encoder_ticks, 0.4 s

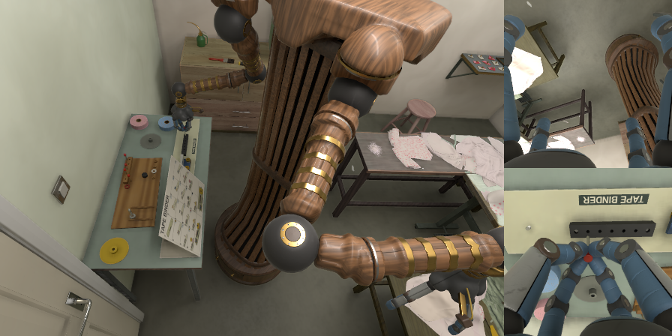R joints -14 -42 53 100 33 -75 -42, 100 -614 122, 0 -1 -100, 100 3 0, 7, tips 0 -13 178, 13 0 179, 0 14 178, -13 0 179. L joints 14 83 87 125 -86 -97 21, 218 690 601, 0 0 -100, 94 -34 0, 195, tips 0 110 179, 110 0 179, 0 -110 179, -110 0 179. Torso joints 756. Base. Camera 734 451 1339, -48 -38 -79, -71 70 10
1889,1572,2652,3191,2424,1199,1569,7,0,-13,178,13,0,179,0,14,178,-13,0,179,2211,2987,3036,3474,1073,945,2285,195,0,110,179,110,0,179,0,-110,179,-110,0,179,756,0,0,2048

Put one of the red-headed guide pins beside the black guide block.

1886,1578,2651,3174,2421,1211,1565,0,0,-2,172,-4,-1,168,1,-3,169,4,1,169,2211,2987,3036,3474,1073,945,2285,195,0,110,179,110,0,179,0,-110,179,-110,0,179,756,0,0,2048
